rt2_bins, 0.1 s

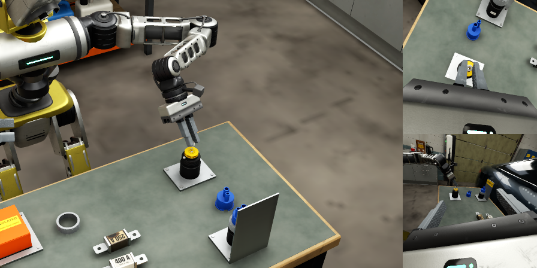R 403 -189 304, 33 94 -7, 87 -27 42, 110. L 469 284 130, 59 10 -80, 17 -99 0, 12. Base. Camera 1586 -510 1349, -61 45 -66, 53 84 8

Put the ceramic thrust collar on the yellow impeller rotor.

0 128 128 128 128 128 128 0 128 128 126 128 128 128 237 128 128 128
